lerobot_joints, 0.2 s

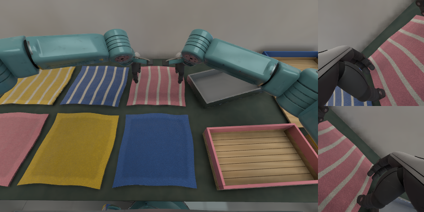R joints 85 24 -76 89 41 -78 63, 633 -88 64, 0 0 -100, 100 1 0, 50, tips 15 14 124, 21 79 125, 4 79 126. L joints 100 25 -98 88 -128 67 -106, 635 97 63, 0 0 -100, -100 0 0, 50, tips 15 -14 125, 21 -79 126, 4 -79 125. Torso joints 206. Base. Head 0 55. Camera 185 0 468, 57 0 -82, 0 -100 0
{"right_j1.pos": 84.7, "right_j2.pos": 23.7, "right_j3.pos": -76.2, "right_j4.pos": 88.5, "right_j5.pos": 40.7, "right_j6.pos": -78.0, "right_j7.pos": 63.3, "right_grip.pos": 52, "right_thumb_x.pos": 15.1, "right_thumb_y.pos": 14.3, "right_thumb_z.pos": 124.0, "right_index_x.pos": 21.1, "right_index_y.pos": 78.8, "right_index_z.pos": 125.1, "right_middle_x.pos": 4.2, "right_middle_y.pos": 79.3, "right_middle_z.pos": 125.8, "left_j1.pos": 100.2, "left_j2.pos": 25.4, "left_j3.pos": -98.5, "left_j4.pos": 88.4, "left_j5.pos": -127.8, "left_j6.pos": 66.7, "left_j7.pos": -106.1, "left_grip.pos": 52, "left_thumb_x.pos": 15.4, "left_thumb_y.pos": -14.4, "left_thumb_z.pos": 124.7, "left_index_x.pos": 21.1, "left_index_y.pos": -79.4, "left_index_z.pos": 125.9, "left_middle_x.pos": 4.2, "left_middle_y.pos": -79.1, "left_middle_z.pos": 125.2, "t1.pos": 205.8, "forward.pos": 0.0, "left.pos": 0.0, "turn_left.pos": 0.0, "pan.pos": 0.1, "tilt.pos": 54.9}

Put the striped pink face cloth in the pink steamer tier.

{"right_j1.pos": 82.1, "right_j2.pos": 23.2, "right_j3.pos": -77.1, "right_j4.pos": 86.2, "right_j5.pos": 38.2, "right_j6.pos": -74.8, "right_j7.pos": 63.4, "right_grip.pos": 52, "right_thumb_x.pos": 15.2, "right_thumb_y.pos": 14.2, "right_thumb_z.pos": 124.0, "right_index_x.pos": 21.0, "right_index_y.pos": 78.9, "right_index_z.pos": 125.0, "right_middle_x.pos": 4.2, "right_middle_y.pos": 78.4, "right_middle_z.pos": 125.2, "left_j1.pos": 97.5, "left_j2.pos": 24.5, "left_j3.pos": -99.6, "left_j4.pos": 86.1, "left_j5.pos": -130.5, "left_j6.pos": 64.0, "left_j7.pos": -105.2, "left_grip.pos": 52, "left_thumb_x.pos": 15.5, "left_thumb_y.pos": -14.1, "left_thumb_z.pos": 124.8, "left_index_x.pos": 21.0, "left_index_y.pos": -79.6, "left_index_z.pos": 125.9, "left_middle_x.pos": 4.2, "left_middle_y.pos": -79.3, "left_middle_z.pos": 125.2, "t1.pos": 205.9, "forward.pos": 0.0, "left.pos": -0.2, "turn_left.pos": 0.0, "pan.pos": 0.0, "tilt.pos": 54.9}
